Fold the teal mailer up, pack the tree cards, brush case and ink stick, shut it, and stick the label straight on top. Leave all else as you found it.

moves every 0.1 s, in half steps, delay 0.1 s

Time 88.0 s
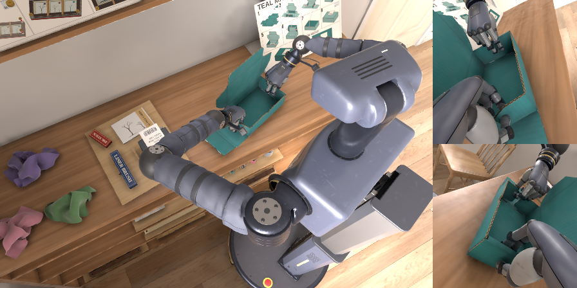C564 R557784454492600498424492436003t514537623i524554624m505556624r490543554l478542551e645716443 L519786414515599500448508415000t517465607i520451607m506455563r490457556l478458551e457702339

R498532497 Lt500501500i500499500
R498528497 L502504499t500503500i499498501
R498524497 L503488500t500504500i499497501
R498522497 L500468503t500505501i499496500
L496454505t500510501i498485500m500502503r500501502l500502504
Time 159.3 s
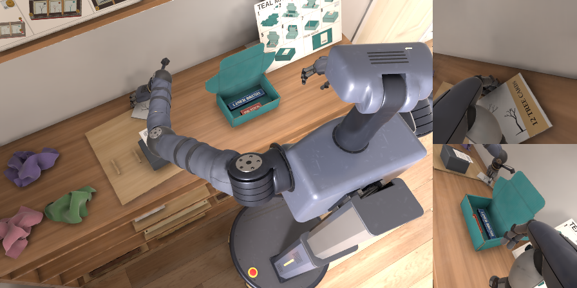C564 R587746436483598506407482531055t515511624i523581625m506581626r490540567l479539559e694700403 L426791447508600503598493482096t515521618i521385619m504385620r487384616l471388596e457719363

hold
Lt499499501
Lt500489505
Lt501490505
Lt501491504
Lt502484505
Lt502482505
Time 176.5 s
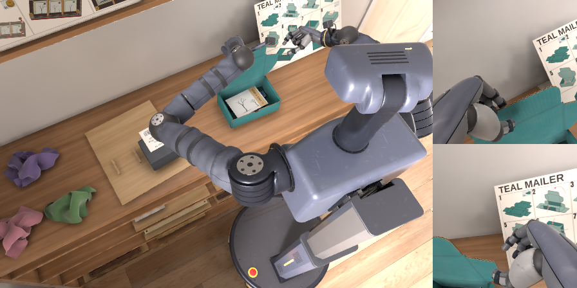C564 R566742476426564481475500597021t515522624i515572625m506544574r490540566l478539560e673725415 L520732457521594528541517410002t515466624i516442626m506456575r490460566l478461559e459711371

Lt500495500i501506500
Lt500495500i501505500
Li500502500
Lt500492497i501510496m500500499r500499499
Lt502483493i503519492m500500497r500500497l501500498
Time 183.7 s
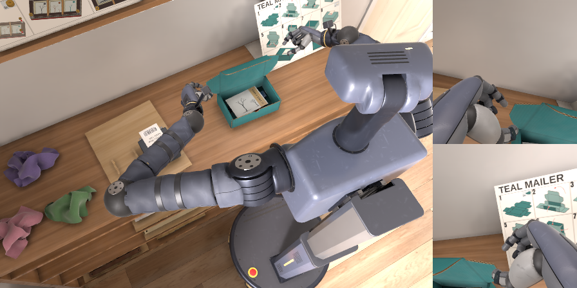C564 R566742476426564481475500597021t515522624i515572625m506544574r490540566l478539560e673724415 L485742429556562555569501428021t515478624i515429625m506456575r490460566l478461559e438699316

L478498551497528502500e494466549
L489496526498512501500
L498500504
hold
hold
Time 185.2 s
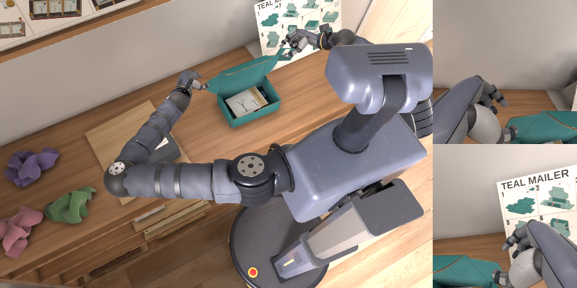C564 R562746474426564481475500597021t515522624i515572625m506544574r490540566l478539560e671728415 L486746440563564543556500417021t515478624i515429625m506456575r490460566l478461559e438699327

R470530487 L532530516
R473528488 L531526514
R484518492 L519516508
L505506504
hold
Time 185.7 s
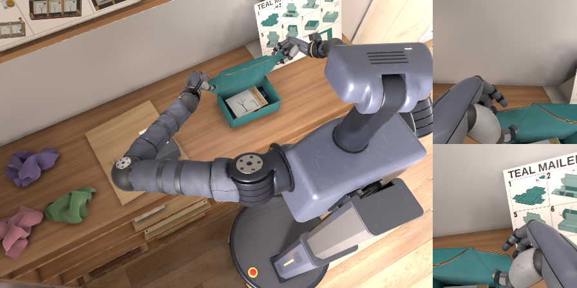C564 R557751472425564481476500597021t515522624i515572625m506544574r490540566l478539560e667733415 L491752443564564543556499417021t515478624i515429625m506456575r490460566l478461559e439705331

hold
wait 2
R500498500 L500498500
R499498498
hold
hold
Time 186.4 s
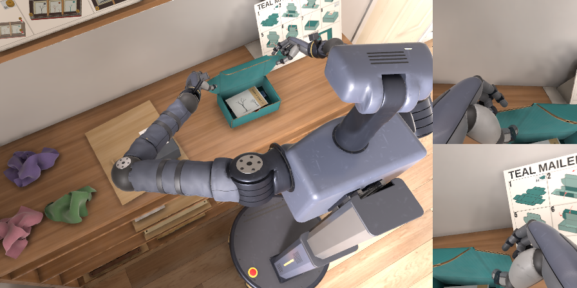C564 R556751472426564482476500597021t515522624i515572625m506544574r490540566l478539560e667733415 L491751443564564543556500417021t515478624i515429625m506456575r490460566l478461559e439704331

hold
Rt500506500i500496500 Lt500496500i500504500
hold
Rt500506500i500496500 Lt500496500i500504500
Rt500505500i500495500 Lt500496500i500504500
Rt500504500 Li500504500
Rt500504500i500495500 Lt500497500i500504500
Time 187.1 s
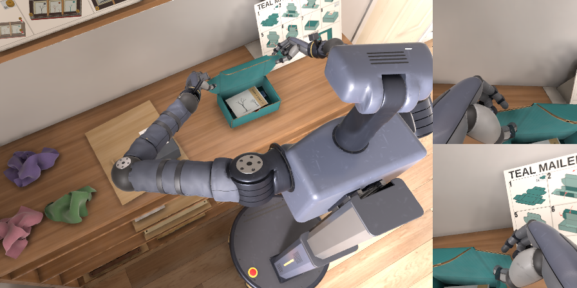C564 R556751472425564482476500597010t515530625i515566625m506544574r490540566l478539560e667733415 L491751443564564543556500417013t515473624i515434625m506456575r490460566l478461559e439704331

Rt500504500i500495500 Lt500497500i500504500
Rt500504500i500495500 Lt500497500i500504500
Rt500505500i500495500 Lt499497500i500504500
Rt500505500i501495500 Lt499497500i500505500
Rt500505500i501495500 Lt499496500i500505500
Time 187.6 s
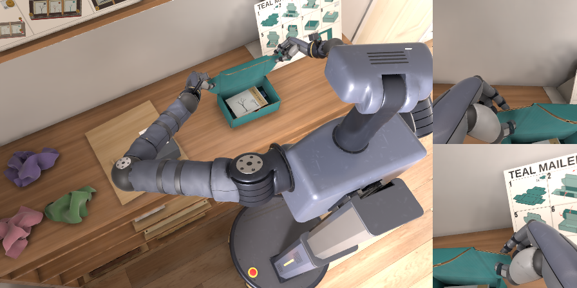C564 R556751472425564482476500597001t515536625i516559626m506544574r490540566l478539560e667733415 L491751443564564543556500417006t515469624i516440625m506456575r490460566l478461559e439704331

Rt500505500i501494500 Lt500496500i501505500
Rt499505500i500494500 Lt500496500i500505500
Rt500501499i500496499 Lt500496500i500505500
Rt501510496i502490496m500500499r500500498l501500499 Lt500496500i500505500
Rt502519492i503482492m500500497r500500497l501500497 Lt500496500i500501499
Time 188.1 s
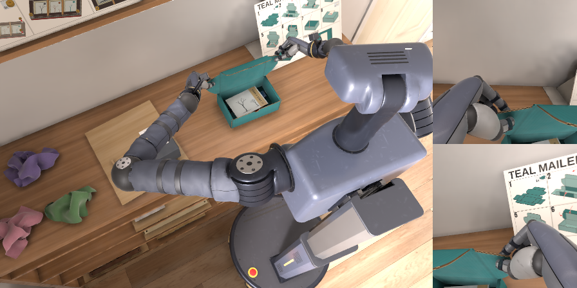C564 R557751472425564482476500597000t515539625i516554626m506544574r490540566l478539560e667733415 L491751443564564543556500417000t515463624i516446626m506456575r490460566l478461559e439704331

Rt503525489i504478489 Lt500499500i500503499
Rm500500497r500500497l501500497 Lt501491496i502511496m500500498r500500499
Ri504478489m500500497r500500497l501500497 Lt502482492i503518492m500500497r500500497l501500497
Ri504478489m500500497 Lt503474489i504522489m500500497
R501500494500508500500m500500497r500500497l500500498 L504500495500492500500t503474489m500500497r500500497
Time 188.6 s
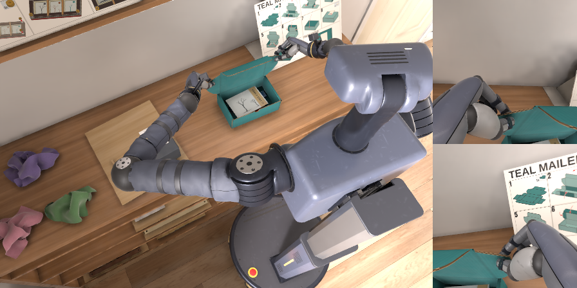C564 R556751472426564482476500597000t515541624i517553625m506544570r490540562l479539555e667733415 L491751443564564543556499417000t515462624i518450625m506456572r490460564l479461558e439704331

R503500488500522500500m500500497l500500498 L507500490500478500500i503523489m500500497r500500497l501500498
R504500482500534500500m500500497r500501497l500500498 L511500484500468500500m500500497l500500498
R504500479500538500500 L512500483500462500500t504477490m500500497r500500497l500500498
R503500480500538500500m500500497r500501498l500501498 L512502486501462502500
R501502482500538500500 L513502488501462502500m500500497r500499497l500499498e514532522
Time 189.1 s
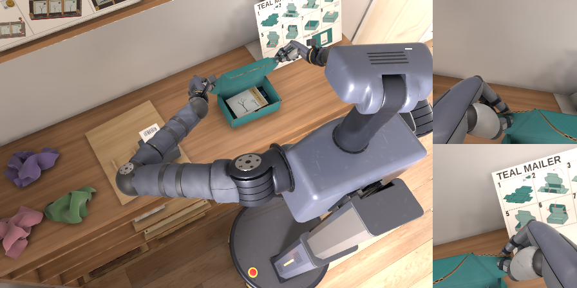C564 R557751469423564500501500600000t514542624i517553625m506544566r490540558l479539553e663743407 L493751440551564557575500434000t514461624i517450625m506456568r490460560l479460554e442714331

R497502480500538500500 L516502488500462500500
R496502478500538500500t506522490m500501498r499501499l500501499e452544473 L517500490500462500500m500500497r500499498l500499498
R493502478500536500500e446540475 L520500490500464500500
R490502477500536500500e438540474 L524502492500464500500t507477490m500499498r500499498l500499499
R486502475500536500500t507520491r500502499l500501500 L528500494500462500500
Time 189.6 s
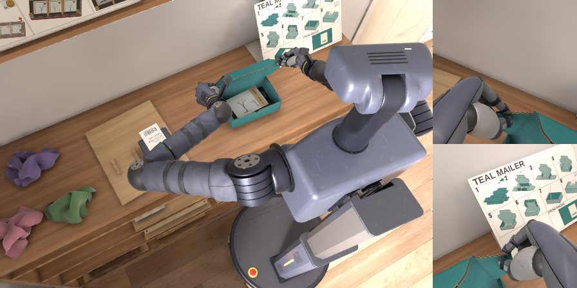C564 R558751465428564527535500594000t513543623i516555626m506545562r490541557l478541551e651755399 L495752437529564571593500463000t513461624i517450625m506456564r490459558l478459552e448723340

R481502472499536498500 L534502495500462500500
R474502469501532502500 L539502498503468500500t506477490m500500499r499498499
R467502470504524505500 L544502505507478500500
R470506470504506509500 L542506503509494498500e540540517
R478512474506484511500e528500487 L533512498512514499500e510526477
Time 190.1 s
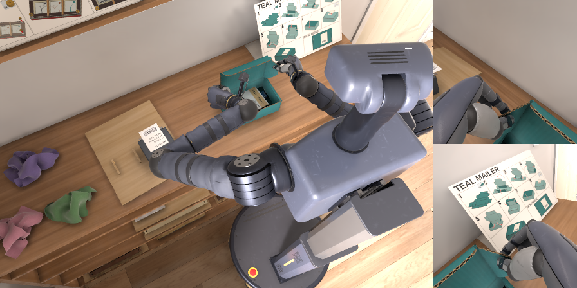C564 R554751459437562547560500580000t516543624i516555626m506545562r490543556l478542551e636762392 L503752437508561579600500490000t517462624i517449625m506455563r490457556l478458551e460735351

R492516476506472511500 L526516491513528498500
R498520474506470511500t501523490 L521520484510532497500
R500526470503474510500 L523526480508528497500
R500530467502480509500t499522490i505474488 L526532478506518495500t500476490i505526488
R499536468502488509500 L526538478506512495500
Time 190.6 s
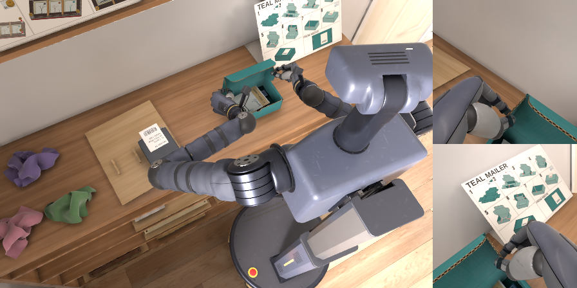C564 R554755453424553539545499589000t519540624i516557626m506545562r490543556l478542551e651759387 L506755432522553582596501473000t517462624i516447626m506455563r490457556l478458551e456735339

R499540468500492510500 L527542480506510495500e511526464
R498544471499492508500 L526548481505508494500e518534457
R496548475499492508500 L524550485505508494500e524536455
R496550478500494510500 L519552486505508494500e522532453
R496552481501494512500t498524489 L516554488505506494500e522530453
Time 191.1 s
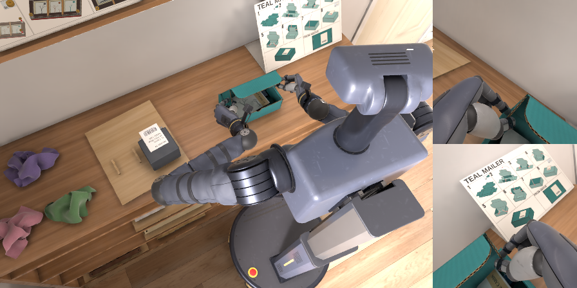C564 R557762447420544540543498590000t519539625i516557626m506545562r490543556l478542551e657760375 L510762426525543587596502472000t518465625i517446626m506455563r490457556l478458551e460743328

R495552484501494512500t500525489 L513554490506506495500e526530455
R493550488500494510500 L511552494506506495500e526526458
R493542490 L509544498504508495500t504471488e519516468
R492524496497494502500 L508526501
Rt503527488i505474488 L507514502
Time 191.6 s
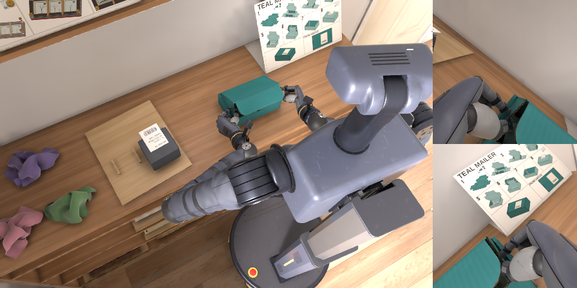C564 R558772444416537540543499590000t516538625i516557626m506545562r490543556l478542551e659760367 L512772423526536589596501471001t514467625i517447626m506455563r490457556l478458551e466749319

hold
Lt506470488
Rt502514495i503486495 Lt503484495i502514495
Rt500499500i500499500 Lt499500500i500499500
Rt500498500i500501500 Lt500501500i500498500
R493504498t499498500i499503500 Lt500502500i500498500
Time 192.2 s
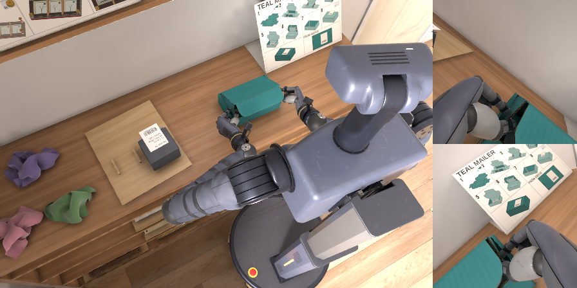C564 R557773444416537539542500591000t517536625i516558626m506545562r490543556l478542551e659760367 L512773423527537589596501470004t515469626i516445627m506455563r490457556l478458551e466749319

Rt499498499i499504499 Lt500503500i500498500
Rt499493499i499507499m500500502r500499502l500499501 Lt500506499i499491499m500500502r500501502l500501502
Ri499508499m500499507r500497503l500500503 Lt500507499i498487499m500503504r501503503l500501504
Rt499495500m500499505r500499505l500499503 Lt500502499i498489498m500500505r500501505l500501503
Rm500499507r500499503l501498506 L501502502500500500500t500498499m500500504r500501503l501502503
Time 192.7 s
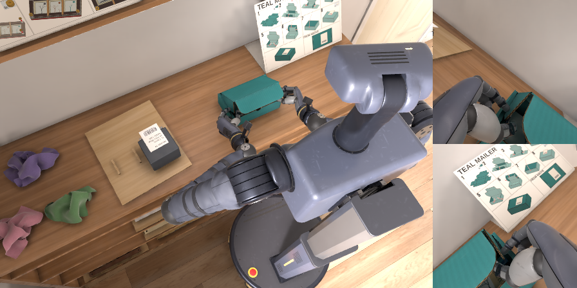C564 R557773443415538538541500591011t516529624i515567625m506544566r490541558l478541553e659760368 L512774423529537588595500469015t515475625i515434626m506457565r490459558l478459554e466749319

Ri500499500m500500505r500501505 L500500500i500501500m500499507r500500502l501502503
R506498498i500497500m500500505r500499505l500500503 L498498494t500497500i500504501r500499504l501501503
R517492492m500500502l500500502 L494492485m500500505r500500504l501501502e502502473
R524490489m500500502r500499503 L492490476i500503500r500500503l501500502e507504460
R526488488 L491488472e508502457
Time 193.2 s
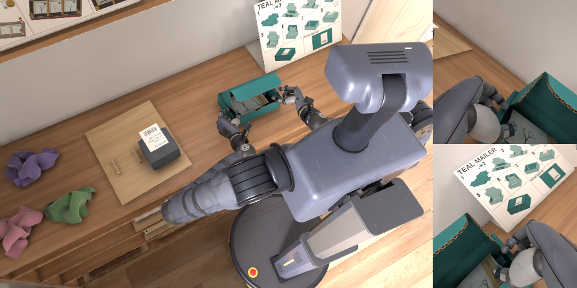C564 R559772442415538538541500591012t516528625i515566625m507543573r490540565l478540558e662759367 L512773421529538588595500469012t515472625i515434626m507456573r490459564l479462558e466749314

R524488489l501500501 L492488473r500501501l500499501e502498463
R523490490 L492490476r500501501e496492471
R518494491 L493492480
R509496496 Lr500500501
hold
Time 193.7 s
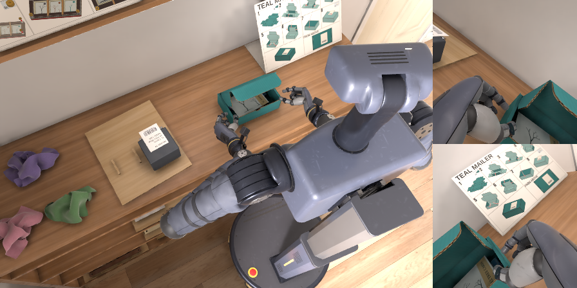C564 R565770440415538538541500591012t516528625i515566625m507543574r490540566l479539559e667756365 L510770415529538588595500469012t515472625i515435626m507456574r490460566l479461559e466748308

hold
R515486504500494490500t499496500i500504500e527478530 L476496511504518515500t500495500i500505500
R530472507502488479500t499487500i500512500e552458556 L454490519506538531500t500494500i501506500
R534464509502486476500t500485500i500515500e557448562 L442486523508546537500t500494500i501506500
R530466507501486474500 L444486522508548537500t500495500i501506500
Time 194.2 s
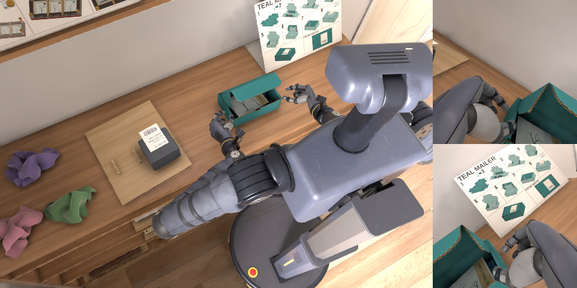C564 R569766440417546533535496593022t515521625i515573625m507543574r490540566l479540559e676749374 L504769418538540583587514453005t515467625i515439626m507456574r490460566l479461559e455736307

R525464506501484474500 L444486522509548538500t500495500i500505500
R518464504500486477500 L448486521509544536500t500495500i500506500e478460481
R511472504500490483500t500499500 L462490516505534526500t500495500i501506500e497486480
R504482502500492487500 L480496510503522518500t500494500e511510482
R501488502500494490500 L488494511504516512500t500493498i501508498r500500499e528536477
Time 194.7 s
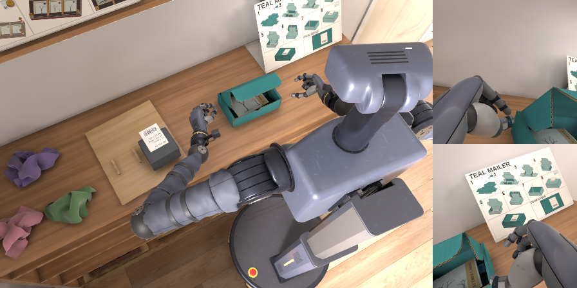C564 R574758441425561524523490597035t515512625i515581625m507543574r490540566l479540559e683738386 L492766422554549568556540427000t515460625i516447626m507456574r490460566l479461559e450728303

R501488502500496493500 L494494512504516509500t502484494i503516494m500500497r500500497l500500498e560572467
R502488503500496493500 L487496510501514512500i503517494l501500497e588594464
R501486502501494492500 L480500507501512514500t501493498i501508498m500500497r500500497e599594478
R500478503502492486500 L474500515504522522500t500497499i497503499m500500497r500500497l501499497
R494468505500488480500 L475496526507538530500t499499499i495498500r500499498l500499498
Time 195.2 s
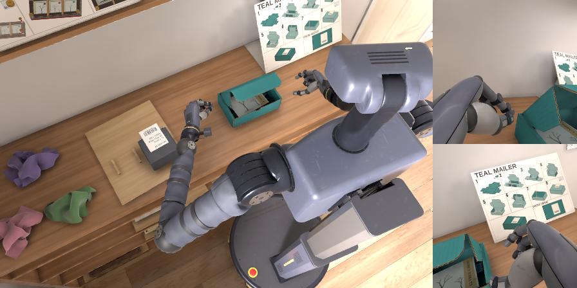C564 R575755442429567521517488598035t515512625i515581625m507543574r490540566l479540559e683734392 L489765425558554561540547421000t515459625i520450625m507456571r490460563l479461556e470748299

R486460508499486476500 L478492537509546536500i498499500m500500501r500499500l500500501
R482460509499486476500 L483496540509546536500t500495498i500503499r500500502
R478460507501486474500 L492498543508546537500i501502500
R476460505501484474500 L500498543508546537500
R474462502500484477500 L506502545508546537500t501493498i501503499m500500499r500500499
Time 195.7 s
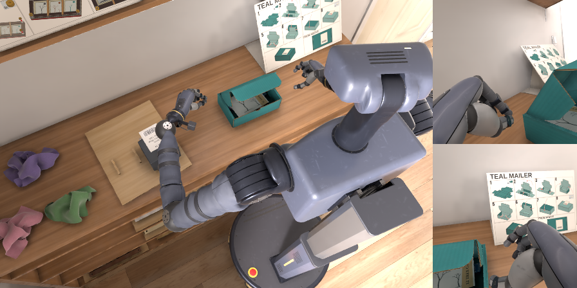C564 R571745443444582513502485599035t515512625i515581625m507543574r490540566l479540559e674733408 L485765434559569542488558420000t514460624i518449626m507456571r490460563l479461557e465749321

R471468504500486477500e443494560 L512506549508546537500m500500498l500500499
R465474504500486477500e434494559 L517508550506542535500r499499498
R462476503500486477500 L523508548507538532500m500500498l500499498
R460478500500486477500 L530510543507534530500t500496498
R456482498500486477500 L532512539505532526500r500500499
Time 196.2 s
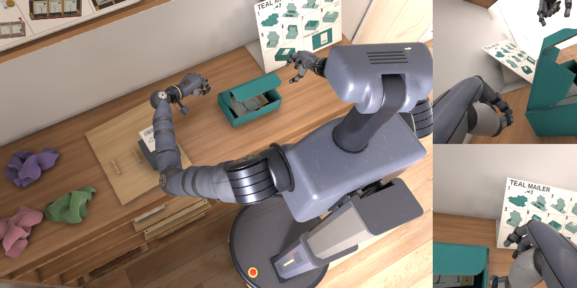C564 R563738444461592507485487598035t515512625i515581625m507543574r490540566l479540559e657731423 L489768447548584526441552438000t514458624i518448626m507456569r490459561l479460555e464742347

R452488499500488477500 L536514535504526522500
R449492498502488479500 L540514533503522518500
R446498498500488480500 L547516530502516513500
R442500496500488480500 L550516527503512510500
R439502496502488479500 L554518522502508506500
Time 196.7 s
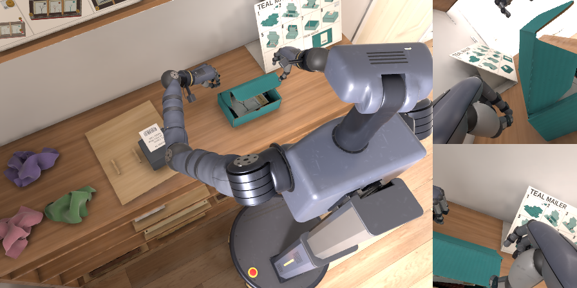C564 R550736443480598503472491595035t515512625i515581625m507543574r490540566l479540559e635729432 L500772455538591519422542454000t514459624i518448626m507456568r490459561l479460555e470738361

R439506496503488480500 L557520520502504503500
R436508495501488482500 L559520518i500504499e535514516
R438506494500488483500 L559520516
R459504496500492487500 L541514512
R484502499
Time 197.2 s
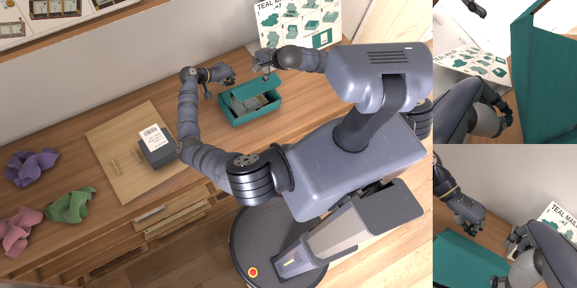C564 R534738442498600503460496591035t515512625i515581625m507543574r490540566l479540559e616724435 L515778461536591519419541457000t514459624i518448626m507456568r490459561l479460555e478741366

hold
L502498499i501503499
Lt501496499
R504514499500498500500 L500500497
R508530497500494500500 L500500497i500502499
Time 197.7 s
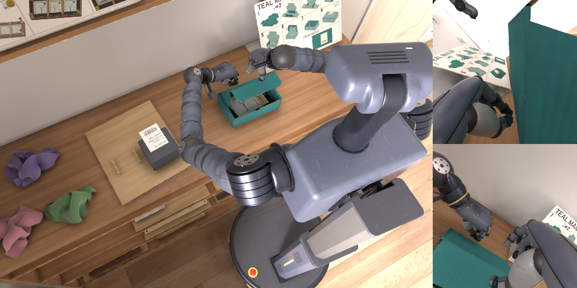C564 R533738442499600503459496591035t515512625i515581625m507543574r490540566l479540559e617725435 L516778461536591520419541457000t514460624i519450625m507456568r490459561l479460555e478741366

R511538494500494500500e529514496 L502500496498498501500t501496498i500501499
R510536493500494500500 Lt500496499i499500500m500500501r500500501l500500501
R508532494 L502500496500498500500t500497499i499499500m500500502l500501501
R504528495 L502500496t500495499i500500499
R502530496 Lt501495498m499500500l501500500
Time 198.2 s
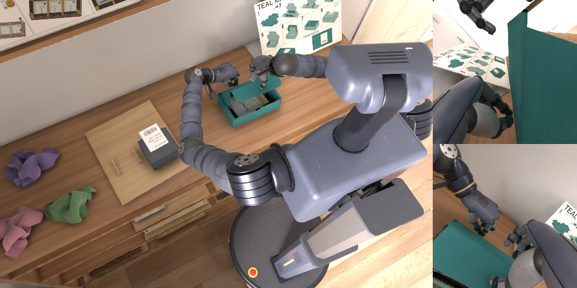C564 R536747441499600503455497589035t516512625i515581625m507543574r490540566l479540559e622728433 L516778460535591520420540456000t514461624i518449625m507456570r490459562l478460556e477742364

R500532497501500502500 L502500496500498500500t501496499i501499500m500500499
R502530499504500502500 Lt500497498m500501500l501500500
R503530498508500504500 L502500496t500496499i500499500m500500501r500500501l500500501
R502528493513500508500 L503500498500498500500
R504526492517500510500t499503500 L503500498t501495498i500500499m500499500r500499500l501500500
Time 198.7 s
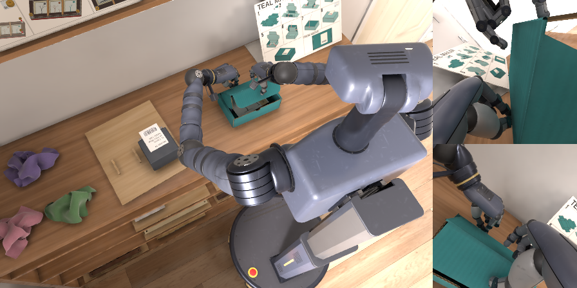C564 R536755440497600507455492589037t515510625i515581625m507543574r490540566l479540559e625733430 L516778459535591520420541455000t514461624i519450625m506457570r490459562l479460556e477743363

R505524494520500510500 Lt501496498i500499500m500500499r500500499l500500499
R504524495517502510500 L500500497500498500500
R502524499516502508500t500504500 L502500496
R500524500515500506500t500505500 L502500496t501493498i500502499
R498516501e510502497 L502500496t502483495i502512495m500500499r500500499
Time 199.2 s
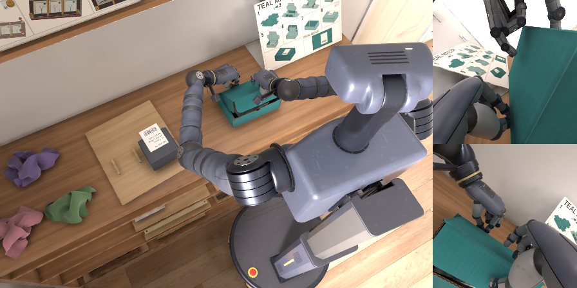C564 R537761439489597522457475587037t515510624i515581625m507543574r490540566l479540559e630737426 L517778458535591521421540454000t514461623i518450625m506456569r490459561l478460556e477743362

R500508503504500502500 Lt503475490i503520489m500500497r500499498l501499498
R500502503t501506500 Lt504474490i502521489r500500497
Lt504485495i498510495m500500497r500499497l501499498
Rt501506499 Lt508484493i502513492m500499498l500499498
R500506503 Li503513493m500500497r500499498
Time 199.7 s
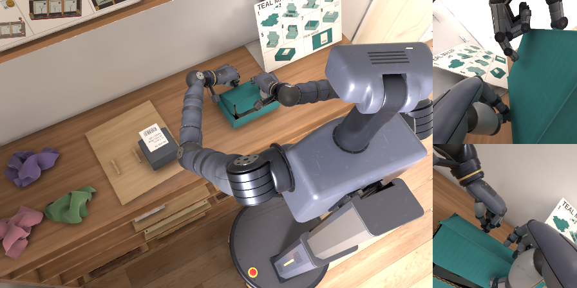C564 R537762439488596524457473586036t515511624i515581625m507543574r490540566l479540559e630737427 L517778458535591521421540454000t508449620i519459622m506456566r490458558l479459553e477743362

R501512502 Lt508485494m500500497l500500498
R500516500t501505500 Lm500500497r499499498l500500499
R500518500 Lt507490497i502507497r499499498l500499498
R500518500500500500500 Lt507499501i501499500m500499497r500499498l500499498
R500518500497500500500t501504501 Lt506510505i500489504r500499498
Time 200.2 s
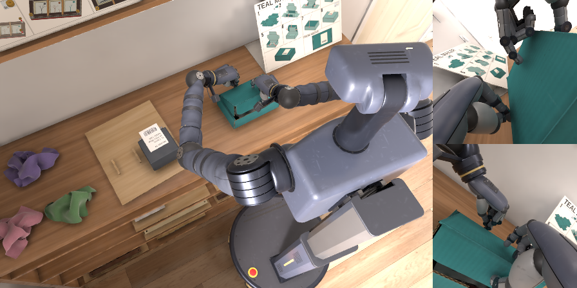C564 R537765438488596524457473586034t515513624i515581625m507543574r490540566l479540559e631738425 L517778458535591521421540454000t508448620i518459622m506455564r490457556l478458551e477743362

R500518500 Lt506509505i500489503m500501503r500501503l501502503
R502516499499500498500 Lt505503502i500495501m500502505r500502505l501502504
R502516499498500497500 Lm500502505l501502504
R503516498496500498500t502504500 L504500499i500496502
R504516495490502497500 Li501495502r500500501l500500501
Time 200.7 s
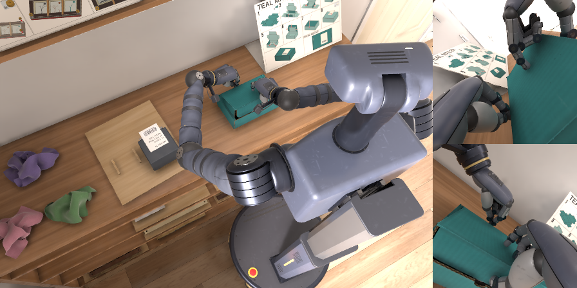C564 R537769437489597522456476587036t514512625i515582625m507543574r490540566l479540559e632739424 L517778458535591521421540454000t508451622i519457621m506456566r490459560l479460554e477743361

R505514494485502494500i500498500 Lt504503501m500500502
R505514494484500492500t501504499i501496500
R504510492484500492500t500507499i501491500m500500499r500500498l500500499
R504510489483500490500t500508499i501488500m500500497r500500497l500500497e490494507 Li501495502
R504510489482500489500t500509499i501486499 Lt503503501
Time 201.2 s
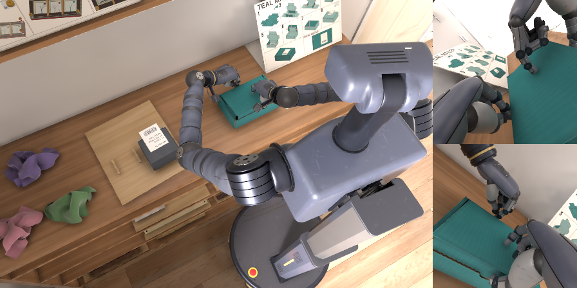C564 R539772435494599510456488589034t516515624i515585625m507543573r490540565l479540559e631739425 L517778458535591521421540454000t509451622i520457621m506456567r490459560l478460554e477743361

R504514492483500490500t500508499i501487499m500500497r500500497
R502514496488500494500t500501500i501496500m500500497r500500497l501501498 Li501495503
R502510499493500498500t499491501i499508501m500500503r500500502l500499502 Lt502504502
Ri499510501r500501503
R502504499i499511501l500499503
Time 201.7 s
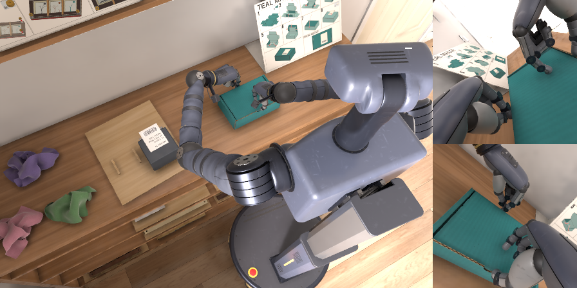C564 R539774433499600500456499590027t515517624i515575625m507543571r490540563l479539557e630739425 L517778458535591521421540454000t509451622i521455623m506456568r490459560l478460554e477743361

R501504502499500498500t500497500i500511500r500500502 Li501496501
Ri500510500l500500501 Lt502503501
R501498502 L498486504
R503486498i500507500 L494468509
R506474495i500502500 L486458505
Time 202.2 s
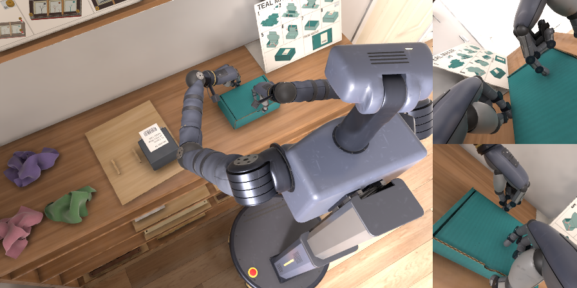C564 R540773433500600500456500590037t515513624i515586625m507543574r490540566l478539559e630739425 L517776458535591521421541454000t509451622i521454623m506456568r490459560l478460554e476742362

R508470494i500496500 L479458496t501503501
R512470496i500494500 L471460482
R517470500 L463462470
R524468502 L455468456
R529468506 L448470444
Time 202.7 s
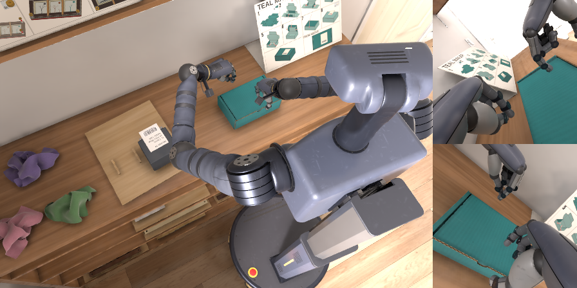C564 R543765432500600500456500590035t515512624i515582625m507543574r490540566l478539559e632736427 L509765454535591521421540454000t509452622i521453623m506456568r490459560l478460554e468739357

R533468508 L445470436
R536466511e531476512 L442470436
R538466511 L442472436499500498500e466492441
R540466513 L442472436e470492440
R529476508 L461480454t502502501
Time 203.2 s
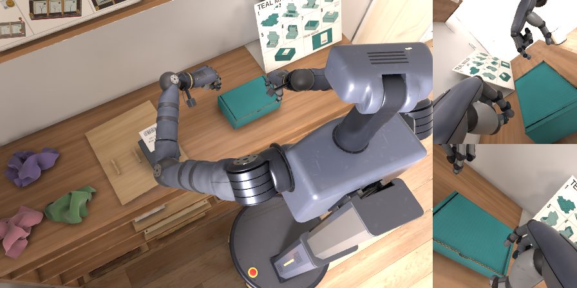C564 R553756434500600500456500590035t515512624i515581625m507543574r490540566l478539559e641731429 L494757438535591521422541453000t509452622i521453623m506456568r490459560l478460554e458737340

L484492482
L499500498
hold
hold
hold
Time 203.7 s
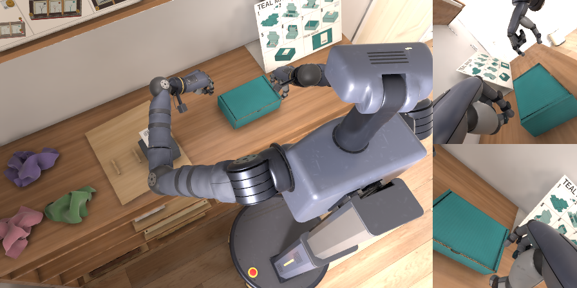C564 R555754435500600500456500590035t515512624i515581625m507543574r490540566l478539559e642730429 L490755434535591521421541453000t509452622i521453623m506456568r490459560l478460554e456737338

hold
hold
hold
hold
L501496502502500499500
L506490505506500495500
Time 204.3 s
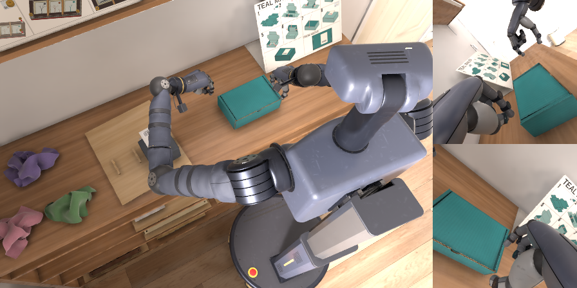C564 R555754435500600500456500590035t515512624i515581625m507543574r490540566l478539559e642730429 L490755434535591521421541453000t509452622i521453623m506456568r490459560l478460554e456737339

L513484510512498493500e499502496
L519476516516496488500e498500494
L521464522521494484500e501502494
L524454525526494481500e504506495
L525446526529490478500i500499501e505508494
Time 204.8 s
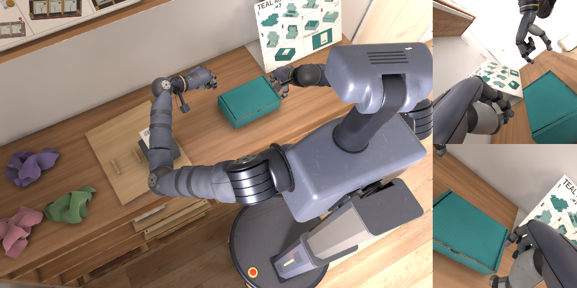C564 R555754435500600500456500590035t515512624i515581625m507543574r490540566l478539559e642730429 L495748438543583534428555458000t509452622i521453623m506456568r490459560l478460554e457737338

L522438529531486474500e506510491
L517430530533484470500e506510491
L510424530533480468500e506510491
L500422530532474466500e507512490
L490424530528468464500e509512488
